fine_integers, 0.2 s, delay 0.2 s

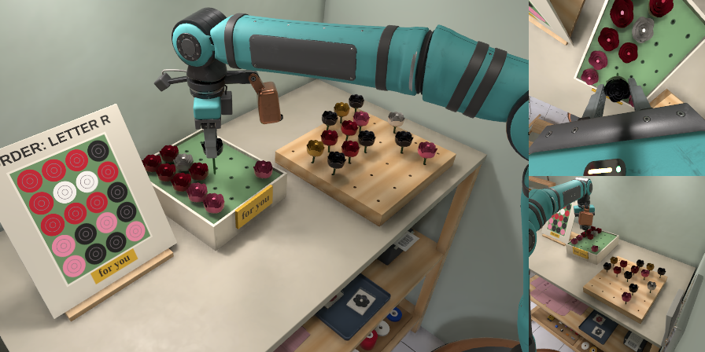R 731 299 977, 0 0 -100, 81 -58 0, 40. Camera 71 706 1515, 60 -50 -63, -63 -77 1
73051,29943,97692,-27946,-14342,58,4048

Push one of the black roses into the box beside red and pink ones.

73008,30084,95753,-27949,-14343,63,3659
